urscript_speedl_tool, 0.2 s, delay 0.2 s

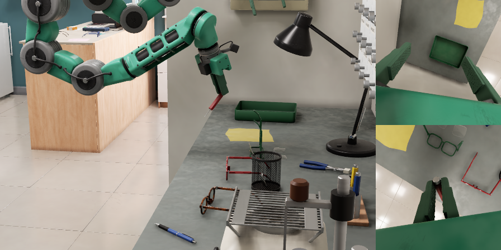R 109 395 1797, 30 93 22, 57 1 -82, 13. L 311 167 2295, 22 92 -32, -96 27 13, 104. Camera 608, 0 27 96, 100 1 0

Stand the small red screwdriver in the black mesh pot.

speedl(in_tool([-0.031, 0.231, -0.029, 0.05, 0.58, -0.07]), a=5) # right
rq_move(255) # right
speedl(in_tool([0.000, 0.000, 0.000, 0.00, 0.00, 0.00]), a=5) # left
rq_move(0) # left
